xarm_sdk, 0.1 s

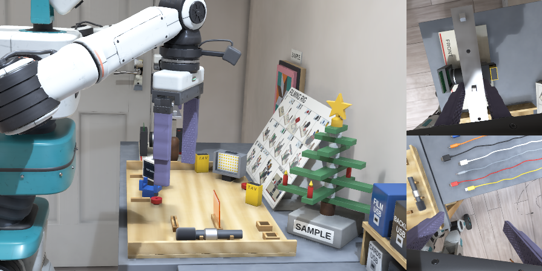R 330 -389 253, 0 0 -100, -42 -91 0, 128. L 420 554 178, 0 0 -100, 100 -4 0, 40. Base. Camera 219 -1315 535, 16 96 -24, 99 -15 5
right.set_servo_cartesian([329.7, -388.8, 252.6, 179.9, 0.0, -24.9])
right.set_gripper_position(850)
left.set_servo_cartesian([420.3, 554.3, 178.1, -179.9, -0.2, 87.9])
left.set_gripper_position(263)
base.move(0.0, 0.0, 0.0)

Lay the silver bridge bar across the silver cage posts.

right.set_servo_cartesian([329.5, -389.0, 252.5, 180.0, 0.0, -25.0])
left.set_servo_cartesian([420.2, 554.4, 174.1, -180.3, 0.2, 87.4])
left.set_gripper_position(169)
